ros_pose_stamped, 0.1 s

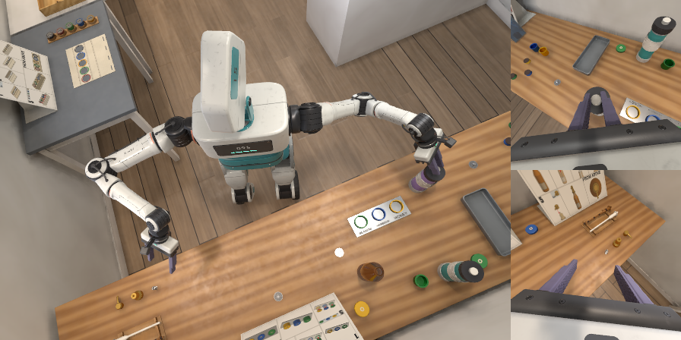R 504 -366 221, 48 -28 -83, -50 -86 0, 90. L 225 716 224, 35 47 -81, 81 -59 1, 24. Base. Camera 584 133 1389, -34 -9 -94, 6 99 -12
right_pose: {position: {x: 0.5044, y: -0.3659, z: 0.2214}, orientation: {x: 0.923, y: -0.249, z: 0.282, w: 0.076}}
right_gripper: {position: 0.0899}
left_pose: {position: {x: 0.2253, y: 0.7157, z: 0.2235}, orientation: {x: -0.849, y: -0.431, z: -0.274, w: 0.135}}
left_gripper: {position: 0.0243}
base: {forward: 0.0000, left: 0.0000, turn_left: 0.000}

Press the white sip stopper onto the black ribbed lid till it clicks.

right_pose: {position: {x: 0.5042, y: -0.3661, z: 0.2214}, orientation: {x: 0.923, y: -0.249, z: 0.282, w: 0.076}}
left_pose: {position: {x: 0.2285, y: 0.7196, z: 0.2187}, orientation: {x: -0.849, y: -0.430, z: -0.276, w: 0.137}}
left_gripper: {position: 0.0005}
base: {forward: -0.0002, left: 0.0000, turn_left: 0.000}
